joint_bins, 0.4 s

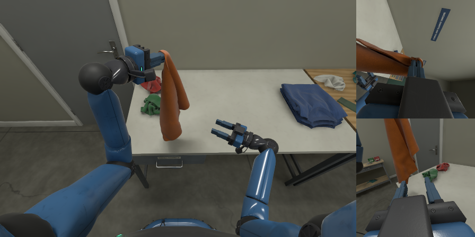R joints 25 2 101 88 -87 -77, 519 -176 1064, 48 87 -3, 87 -48 0, 48. L joints -4 33 135 35 -92 83, 580 54 1372, 76 -62 -20, 16 -13 98, 2. Torso joints 735. Base. Head 0 52. Camera 106 0 1654, 62 0 -79, 0 -100 0

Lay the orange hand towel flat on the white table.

124 144 95 133 115 111 130 145 134 109 177 131 109 1 128 128 128 128 128 128
